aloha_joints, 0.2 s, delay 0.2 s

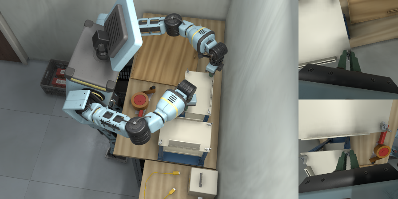R joints 130 24 -106 90 -67 86 140, 490 -104 270, -1 0 -100, -98 -21 1, 12. L joints 115 15 -87 54 -86 100 -164, 610 141 271, 1 0 -100, 39 92 0, 12. Torso joints 484. Base. Camera 507 -849 1778, -12 45 -89, 98 22 -2
[2.009, 0.263, -1.521, 0.937, -1.498, 1.737, -2.855, 0.11, 2.274, 0.417, -1.849, 1.564, -1.169, 1.494, 2.435, 0.11, 0.484, 0.000, 0.000, 0.000]

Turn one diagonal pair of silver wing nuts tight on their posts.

[2.036, 0.262, -1.572, 0.932, -1.449, 1.718, -2.131, 0.37, 2.285, 0.412, -1.868, 1.566, -1.158, 1.478, 2.436, 0.02, 0.485, 0.000, 0.000, 0.000]
